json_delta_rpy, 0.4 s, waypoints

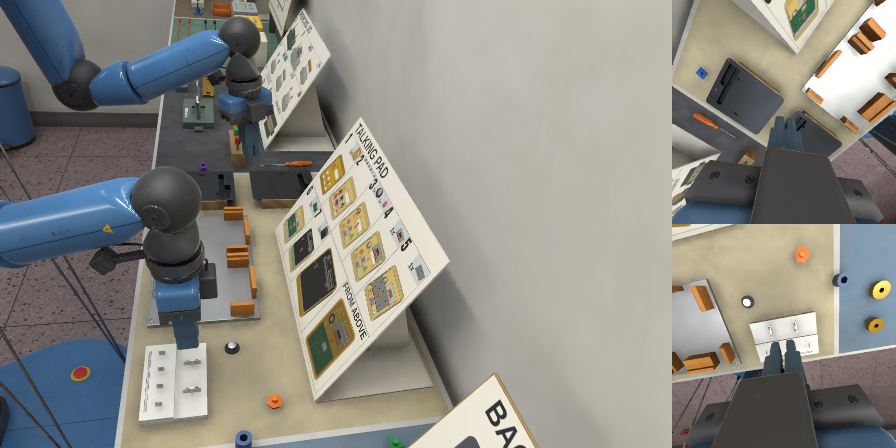R 390 -321 104, 5 -2 -100, -1 -100 2, 8. L 516 130 148, 10 -4 -99, -90 -44 -7, 3. Base. Camera 420 -825 667, 24 77 -58, 97 -22 12

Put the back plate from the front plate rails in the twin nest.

{"right": {"position": {"x": 0.0, "y": 1.2, "z": -0.4}, "grip": 0.10}, "left": {"position": {"x": -36.7, "y": 17.0, "z": -29.1}, "rotation": {"roll": 3.5, "pitch": 2.3, "yaw": -26.1}, "grip": 0.07}, "base": {"forward": 0.0, "left": -0.1, "turn_left": 0.0}}
